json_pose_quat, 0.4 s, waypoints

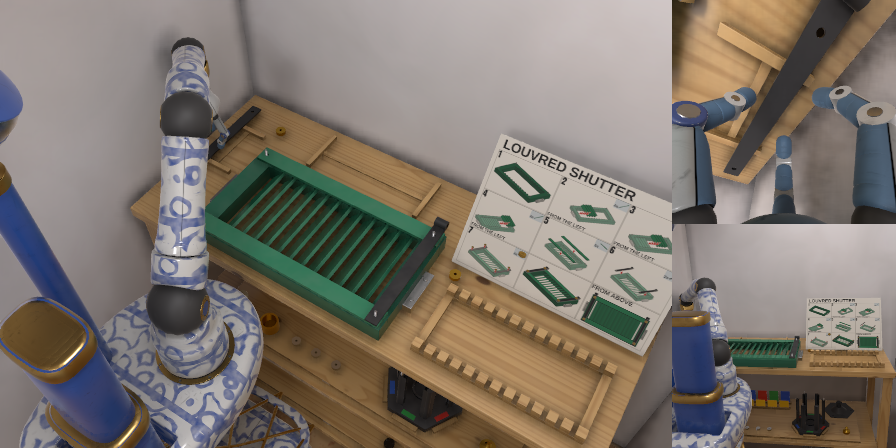R 505 321 50, 0 0 -100, 1 100 0, 61, tips 0 -38 147, 33 19 147, -33 19 146. Base. Camera -328 -629 1220, 51 36 -78, 54 -84 -3
{"arm": {"position": [0.505, 0.321, 0.050], "rotation": [0.001, 0.007, 1.000, 0.002], "gripper": 0.061, "thumb": [0.000, -0.038, 0.147], "index": [0.033, 0.019, 0.147], "middle": [-0.033, 0.019, 0.146]}, "base": [0.000, 0.000, 0.000]}

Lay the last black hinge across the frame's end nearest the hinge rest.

{"arm": {"position": [0.523, 0.321, 0.025], "rotation": [0.000, 0.011, 1.000, 0.001], "gripper": 0.060, "thumb": [0.000, -0.038, 0.146], "index": [0.034, 0.019, 0.147]}}
